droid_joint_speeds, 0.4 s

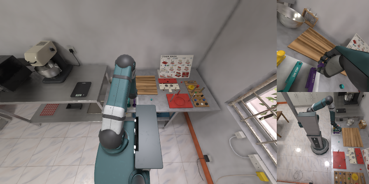R joints 101 53 123 -36 4, -16 -481 87, 3 -8 -100, -25 -97 7, 7, tips 15 37 123, 25 60 125, 5 58 124. Torso joints 779. Base. Head -90 53. Camera -60 99 922, 0 -60 -80, -100 0 0

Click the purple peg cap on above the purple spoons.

[0.01, 0.11, -0.05, -0.07, 0.06, 1.00, 0.000, 0.000, 0.000, 0.000, 0.000, 0.000, 0.000, 0.000, 0.000, 0.000, 0.000, 0.000, 0.000, 0.00, 0.00]
